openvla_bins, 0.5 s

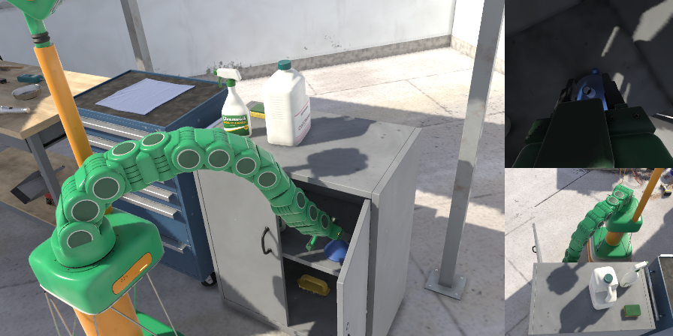R 335 248 1656, 60 28 75, 67 33 -66, 50. Camera 1693, -11 -84 -53

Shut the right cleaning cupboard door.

88 136 90 128 128 128 136
